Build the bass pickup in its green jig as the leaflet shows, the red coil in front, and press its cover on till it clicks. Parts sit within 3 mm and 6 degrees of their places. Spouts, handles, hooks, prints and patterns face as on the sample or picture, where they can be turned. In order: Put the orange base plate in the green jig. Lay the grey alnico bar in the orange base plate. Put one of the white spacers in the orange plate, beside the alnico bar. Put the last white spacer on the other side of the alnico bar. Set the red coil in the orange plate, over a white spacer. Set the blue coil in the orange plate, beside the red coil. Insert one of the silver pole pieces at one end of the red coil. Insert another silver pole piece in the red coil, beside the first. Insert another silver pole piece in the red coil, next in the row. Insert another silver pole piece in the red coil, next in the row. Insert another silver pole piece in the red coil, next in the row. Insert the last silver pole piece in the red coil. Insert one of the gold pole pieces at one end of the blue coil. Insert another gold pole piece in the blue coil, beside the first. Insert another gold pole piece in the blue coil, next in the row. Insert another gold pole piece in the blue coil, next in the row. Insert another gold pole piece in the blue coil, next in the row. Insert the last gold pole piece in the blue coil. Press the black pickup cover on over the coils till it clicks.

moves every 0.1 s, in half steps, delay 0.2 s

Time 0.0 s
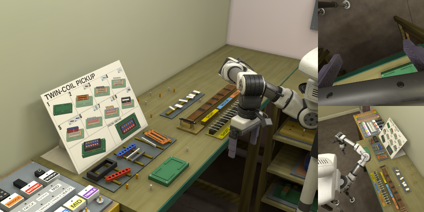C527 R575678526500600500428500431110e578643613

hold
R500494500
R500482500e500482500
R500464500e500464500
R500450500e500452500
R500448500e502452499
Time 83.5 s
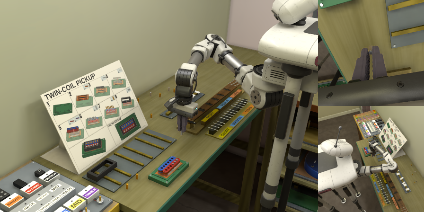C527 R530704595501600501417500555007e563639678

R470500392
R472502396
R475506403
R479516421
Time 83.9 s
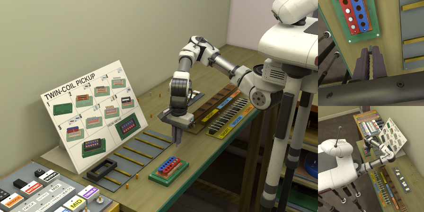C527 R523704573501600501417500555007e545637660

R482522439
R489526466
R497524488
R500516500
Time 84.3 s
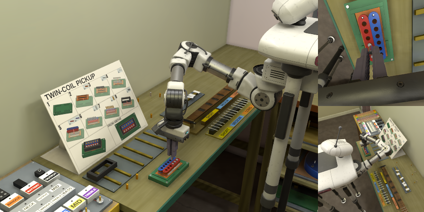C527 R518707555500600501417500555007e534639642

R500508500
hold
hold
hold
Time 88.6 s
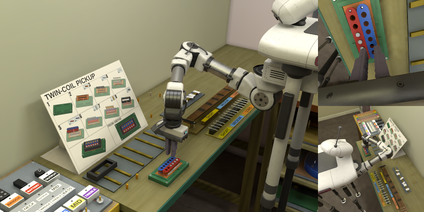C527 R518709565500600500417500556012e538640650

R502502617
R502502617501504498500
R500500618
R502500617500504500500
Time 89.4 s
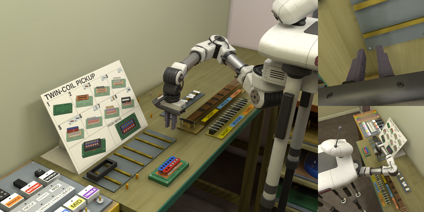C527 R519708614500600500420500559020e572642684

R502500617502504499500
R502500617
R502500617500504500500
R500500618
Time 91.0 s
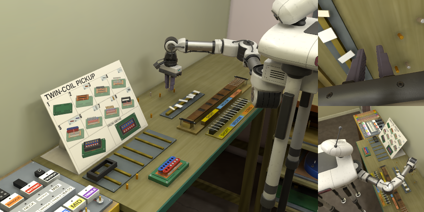C527 R521708715501600500425501567020e609651697

R499514606500502500500
R500526585501502502500
R499534560502502501500
R498536533
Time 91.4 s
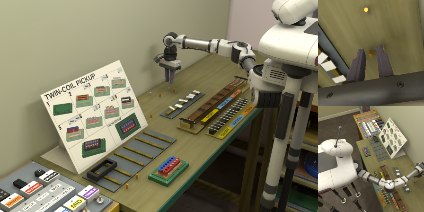C527 R521710735501600499427501568020e603653697

R497530513
R499516502
hold
hold
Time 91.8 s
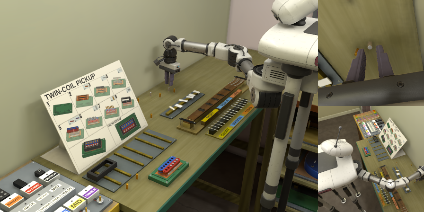C527 R521717741501600500427500568020e600658697

R499512498
R501522498
R501522498
R502514499
hold
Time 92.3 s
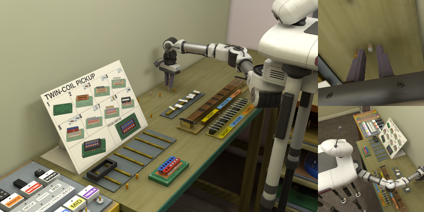C527 R521719741500600500427500568020e600659697

R500504500
R498500501500500500486
hold
hold
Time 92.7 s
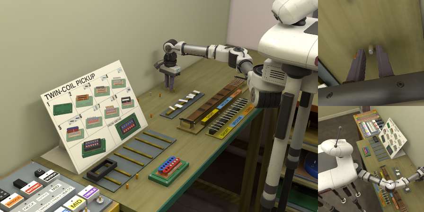C527 R522721741500600500427500568020e600660697

hold
hold
hold
R500498500
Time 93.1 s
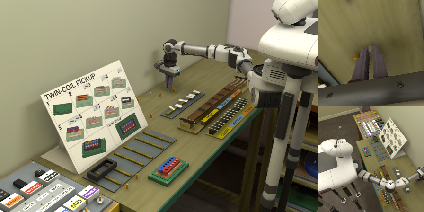C527 R521721741500600500427500568008e600660697

R502484499500500500497
R501466496
R500440485
R498424468500498500500
R498432436
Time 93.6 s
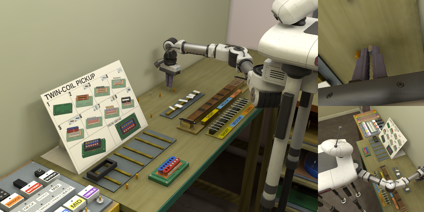C527 R522716740500600500427500568007e601656697

R498454407499498498500
R498476391498498499500
R496490383498496501500
R496500383
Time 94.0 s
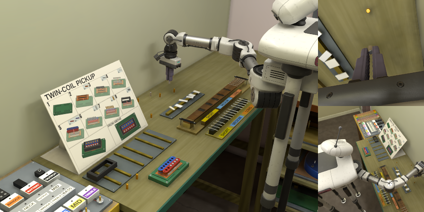C527 R521705729501600501426500568007e605650696

R498502383500498500500e515498500
R498502381498498499500
R496502383498496499500
R496500383
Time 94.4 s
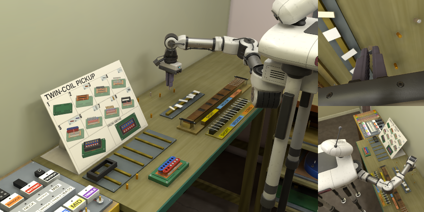C527 R520703705500600501425500566007e610648696

R496500383500496500500
R498500383
R498500383498498501500
R498500383498498501500
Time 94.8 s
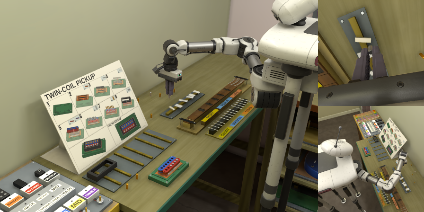C527 R520704677501600501423500564007e607645695

R496500383498496501500
R497500385
R497500385
R499500385500496500500
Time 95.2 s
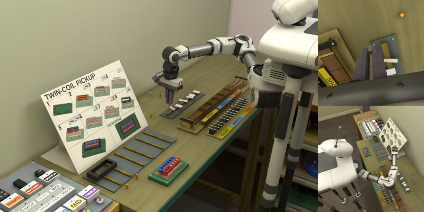C527 R519704653500600501422500562007e598643694

R498500383
R496500383498496501500
R497500385
R499502385499496498500
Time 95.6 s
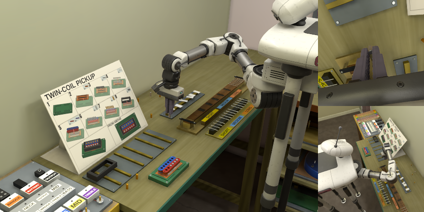C527 R519704632500600501421500561007e587640690

R499500385
R496500383500498500500
R497500385498498501500e413498436
R497500385498496501500
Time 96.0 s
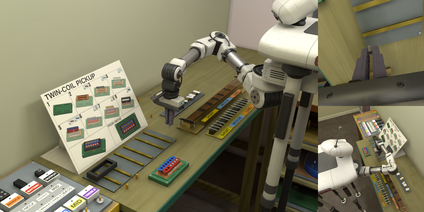C527 R518704605501600501419500559007e564636678

R497500385
R498500383498496501500
R499500385
R498502389500498500500
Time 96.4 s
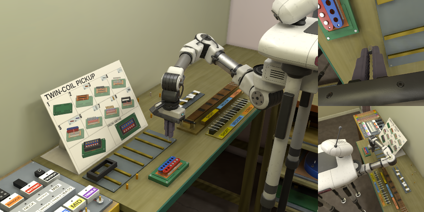C527 R517704584501600501418500558007e551636666

R497506395500498500500
R497514412
R499522432498498501500
R500526461
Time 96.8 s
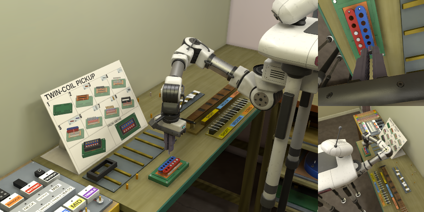C527 R516704561501600501417500556007e538635647

R500524484
R499516498
R500508500
hold
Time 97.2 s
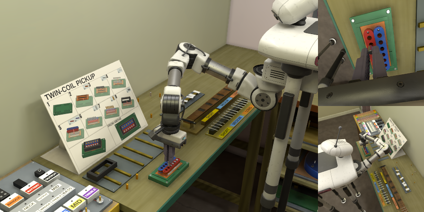C527 R516709551501600501417500555007e533638639

hold
hold
R500502500501498502500
R501504502501498504500
R501506502503500505500
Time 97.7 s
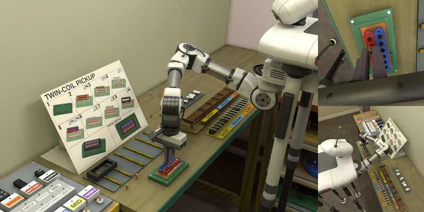C527 R516710551501600500417500555007e533638639

R500508500
R500510500
R498512501
R498516501
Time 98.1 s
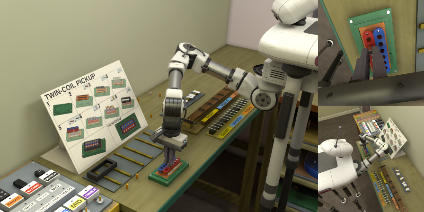C527 R516711551498600502417497555007e533637638

R500518500
R500520500
R500524500
R501526502
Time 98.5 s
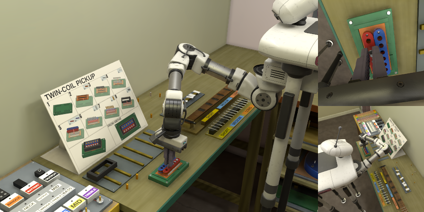C527 R516712551498600502417497555007e532638638

R501528502
R501530502499500498500
R500532500
R500532500
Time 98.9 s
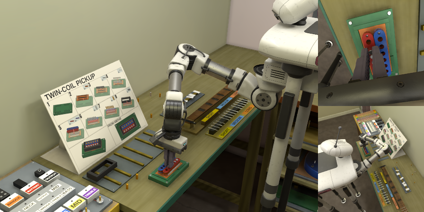C527 R516714551497600502417497555007e532639638

hold
hold
R499520502
R499510502
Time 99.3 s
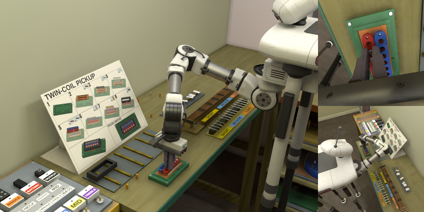C527 R516716551497600501417497555007e532640638

R501502502499500498505
R501500502
hold
R500500500
R500498500
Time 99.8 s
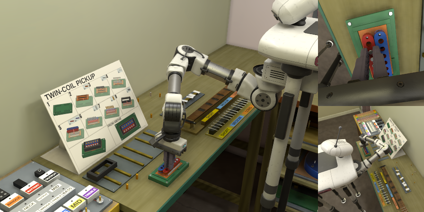C527 R516716551498600501417498555012e532640638

R499484502502498499500
R499470511502494499500
R495466543502488499500
R489470577502484501508
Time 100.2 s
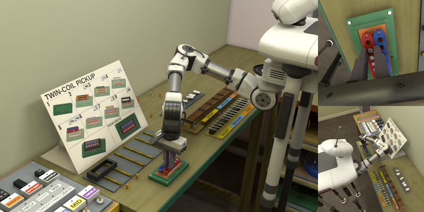C527 R516714552498600502416498554012e532639638

R486482605502480499500
R487492615504478499500
R487498617504478499500
R487500615504478501500
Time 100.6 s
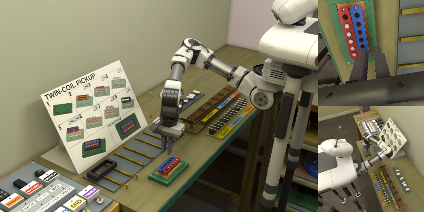C527 R514709568498600503410497543020e539636650

R485500618504478499500
R485500618504476499500
R485500618504476499500
R485502618504478501500
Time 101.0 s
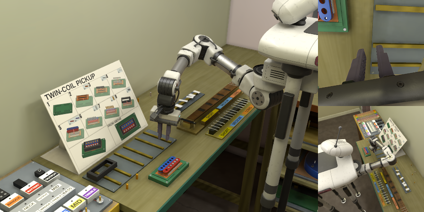C527 R511708593498600505404497528020e552637668

R485500618504478501500
R485500618506478498500
R485500618506478498500
R485502618504476499500
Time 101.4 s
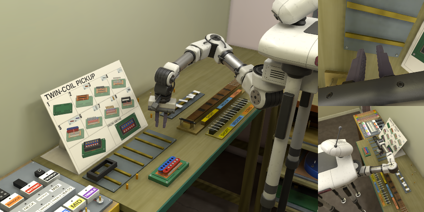C527 R509708617497600507401496512020e567640681

R485500618504476501500
R485500618504478501500
R485500616504478501500
R485500616504476499500
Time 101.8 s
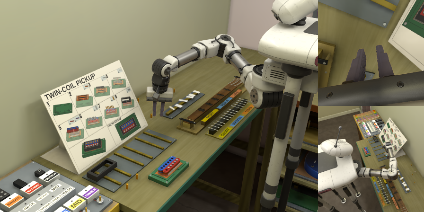C527 R506708642496600509400496495020e580642688

R485500618504476499500
R485500618504478501500
R485500618504478501500
R485500616506476498500
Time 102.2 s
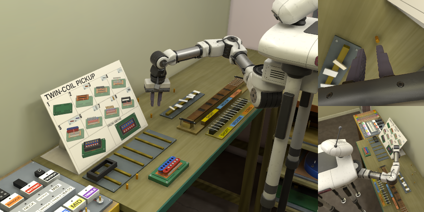C527 R503708666495599510402497479020e589645692

R485500618506476498500
R485500618504478501500
R485500618504478501500
R485500616504478501500
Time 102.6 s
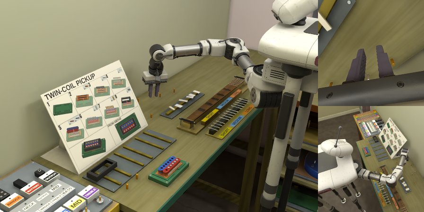C527 R500708690494599512407498463020e593647694

R486506611504478499500
R486514605504478499500
R488524586504480501500
R492534562504484501500
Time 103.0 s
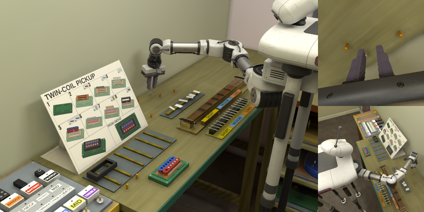C527 R497709714492599512414499449020e592650694

R494534533504490501500
R497528511
R499516502502498499500
R500506500
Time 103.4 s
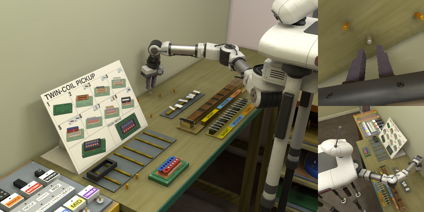C527 R496716725490599514419500441020e589655694

hold
hold
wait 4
R502510499
R502520499
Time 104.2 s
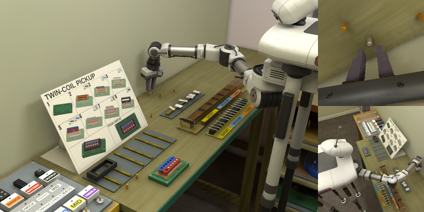C527 R496717726491599514420501440020e589656694

R502522499
R500514500
hold
R500502500
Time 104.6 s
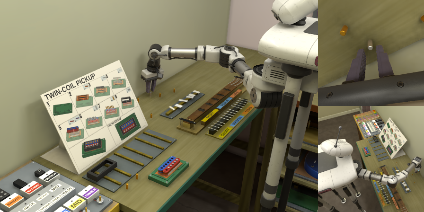C527 R496720725491599514420501440020e589657694

R500502500500500500486
hold
hold
hold
hold
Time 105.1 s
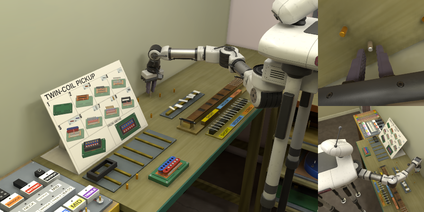C527 R496721725491599514420501440020e589658694

hold
R500496500
R500482500
R499464498500502500500
R501440487500508500500
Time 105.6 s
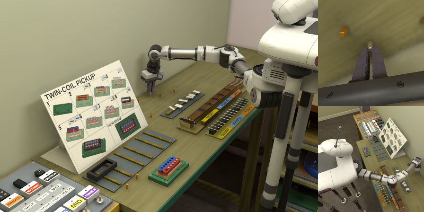C527 R496720725491599514420501440007e589657694

R504424468500516500500
R508434436500520500500
R510456406498520501500
R513478391498520501500
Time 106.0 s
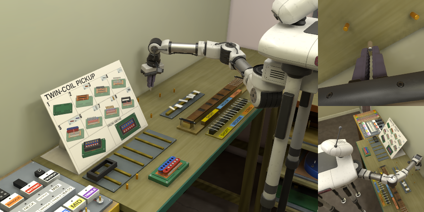C527 R496710723491599515416501445007e590652694

R514492387500522500500
R513498385500522500500e501488498
R513500383500522500500
R513502385498522499500
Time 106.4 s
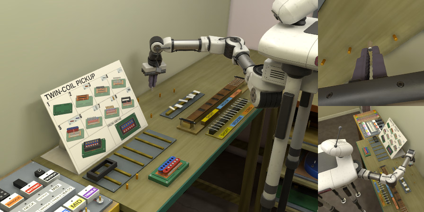C527 R499703702493598516409500458007e593645693

R513502385498522499500
R513502383498522501500
R513500385500522500500
R513500385500522500500
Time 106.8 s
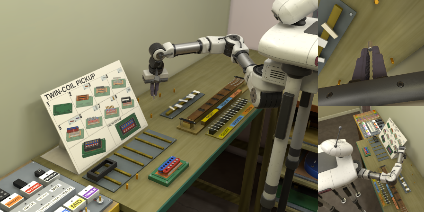C527 R501703678496598517404500473007e591642692

R513500385499522498500
R513500385498522499500
R513500385498522501500
R513500385500522500500
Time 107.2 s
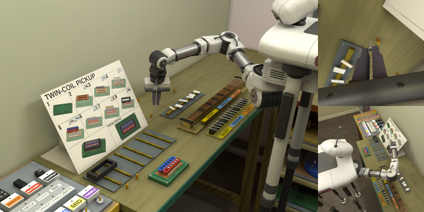C527 R504704654498598518401500489007e583639688

R513500385500522500500
R513500385500522500500
R513500385498522501500
R513500385498520501500
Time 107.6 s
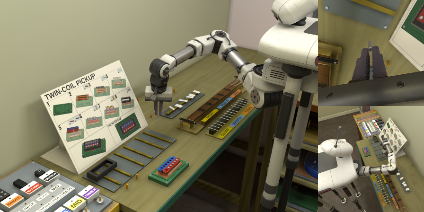C527 R507703630501598518400500504007e571635682

R513500385498520501500e431500442
R513500385499522498500e425522441
R511500385499522498500e425528437
R511500385500522500500e431514427
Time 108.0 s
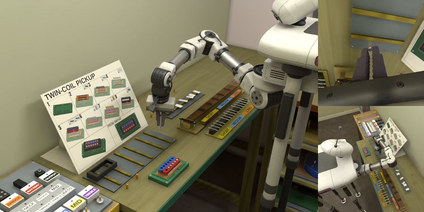C527 R510703603504598518402500521007e552635667

R514500387500522500500
R515500384500522500500
R513500385498522501500
R512502389498520501500
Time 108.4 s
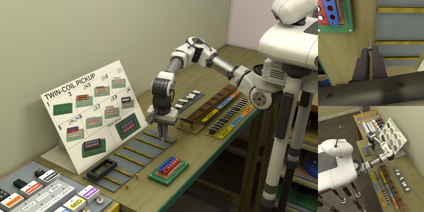C527 R512703582507598517406500535007e542637655

R512506396500520500500
R510514411500518500500
R507520432498514501500
R504524462498508501500
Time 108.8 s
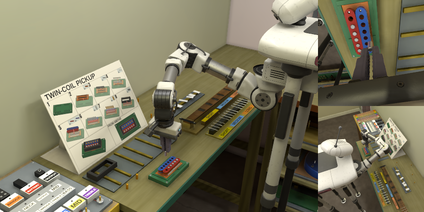C527 R514704559509598516413500548007e532637636

R502524485500504500500
R499518498
hold
R500502500498500501500
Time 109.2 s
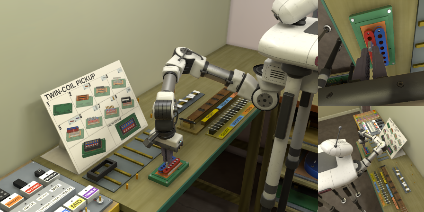C527 R515709549510598516416500555007e529639628

hold
hold
hold
hold
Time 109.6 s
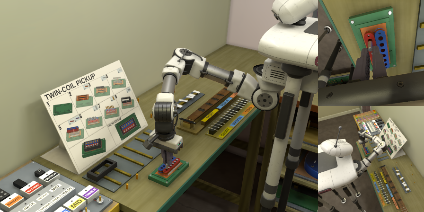C527 R515710549510598515416500555007e529640628

R500502500
R500506500499500498500
R500510500
R500512500
R500514500
R500514500
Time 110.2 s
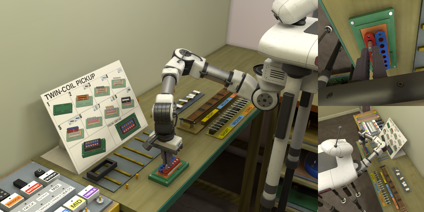C527 R515711549511598514416501555007e529641628

R500518500
R500522500
R500524500
R500528500
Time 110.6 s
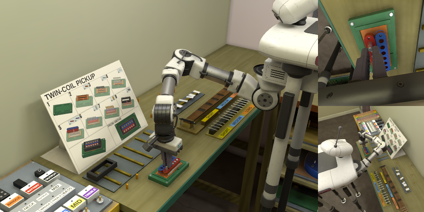C527 R515712549510598514416501555007e528641628

R501532502
R501534502
R501536502501498498497
R503536503501498498504
